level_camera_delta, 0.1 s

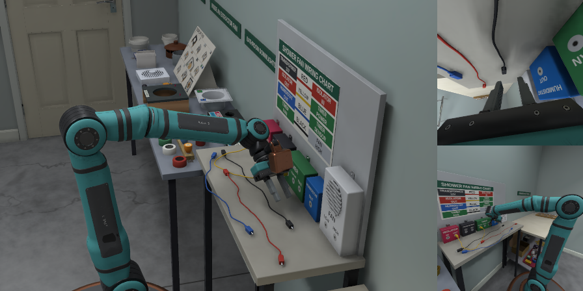R 203 948 1506, 40 67 -63, 85 -1 53, 32. Camera 1019, 0 46 89, 100 0 0

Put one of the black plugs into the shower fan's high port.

R500501482499513501500
